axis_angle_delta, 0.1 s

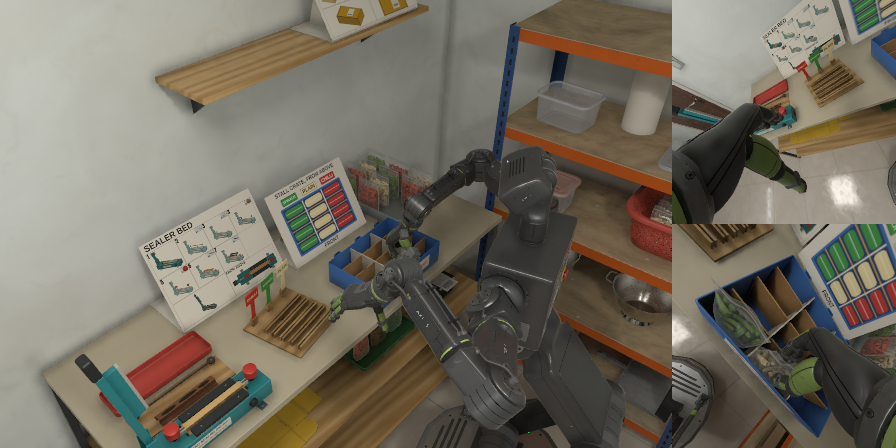R 415 -155 100, -30 -9 -95, 95 3 -31, 11, tips 15 33 124, 23 60 125, 6 59 125, -10 40 66, -21 39 59. L 308 360 344, 0 0 -100, -100 0 0, 96, tips 15 12 123, 21 -106 124, 4 -106 125, -13 -107 122, -28 -104 102. Base. Camera -142 1234 1361, 40 -69 -60, -88 -48 -4

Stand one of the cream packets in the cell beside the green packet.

right position: 0.0 0.0 0.2; gripper: 4.1; thumb: 0.0 -1.2 -0.1; index: 0.2 1.7 -0.1; middle: 0.2 1.4 0.0; ring: 0.0 0.0 0.0; little: 0.0 0.0 0.0
left position: 0.0 0.0 0.0; rotation: 0.86 -0.50 -0.09 0.1
base: 0.0 0.0 0.0
